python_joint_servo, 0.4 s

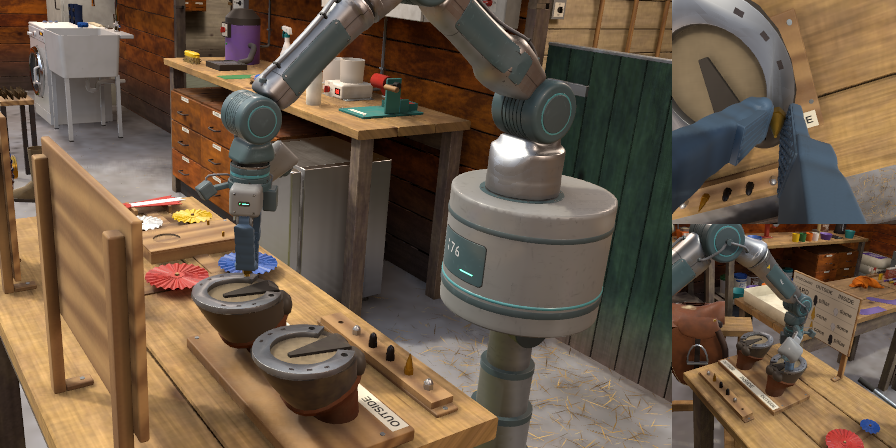R joints -8 47 86 -1 47 -145, 655 89 139, 0 -1 -100, -43 -90 1, 11. Torso joints 341. Base. Camera 1004 1180 622, -40 -85 -34, -91 40 5
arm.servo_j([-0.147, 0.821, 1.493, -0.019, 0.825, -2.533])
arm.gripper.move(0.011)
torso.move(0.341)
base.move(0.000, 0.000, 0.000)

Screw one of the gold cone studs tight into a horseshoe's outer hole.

arm.servo_j([-0.151, 0.816, 1.502, -0.008, 0.825, -1.678])
arm.gripper.move(0.008)
